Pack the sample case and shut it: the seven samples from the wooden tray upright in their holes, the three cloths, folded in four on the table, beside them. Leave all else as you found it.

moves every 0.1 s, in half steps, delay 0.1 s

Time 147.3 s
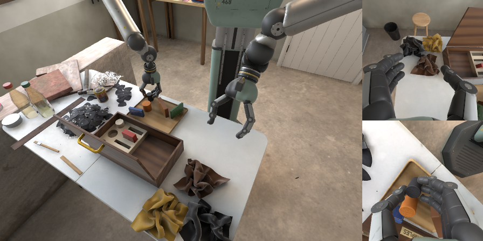C548 R455668453494600498596506526027t500458646i523499640m500504644r477499640e415548495 L530613344460571442418500557079t500549645i523452646m500453647r477452646e623522371

hold
hold
hold
R504474501
R502448501
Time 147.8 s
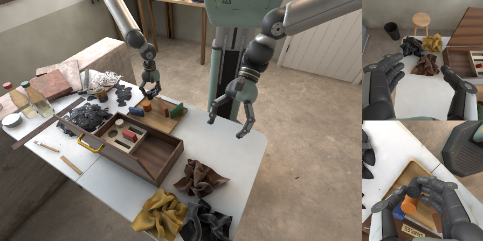C548 R454666453494600498596506526027t500458646i523499640m500504644r477499640e415547497 L530613344460571442418500557079t500549645i523452646m500453647r477452646e623522371

R499430496
R493428488499500502500e503486518
R479442466
R466462446501498502500
R459476429
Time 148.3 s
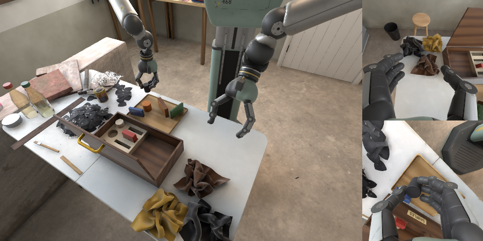C548 R452650450493600497596507526027t500458646i523499640m500504644r477499640e417544503 L530613344460571442418500557079t500549645i523452646m500453647r477452646e623522371

R459486429
R460492432499498502500
R460494432
R460494432
R459494429
